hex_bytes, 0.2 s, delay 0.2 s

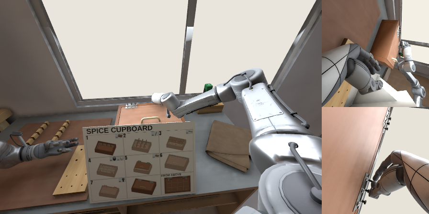R 4 467 746, 29 50 82, -94 0 34, 0, tips 18 42 122, 20 60 124, 7 48 69, -11 45 62. L -402 457 373, 94 -32 -5, -28 -70 -66, 24, tips 15 -30 134, 26 -70 135, 6 -70 136, -11 -44 71. Base. Head -26 35. Camera 593, 0 58 82, 100 0 0

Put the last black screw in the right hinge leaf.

80C80A806800800800FF1800800800800800800800800800800800800800800800800800800C45800800800800800800800800800800800800800800800800800
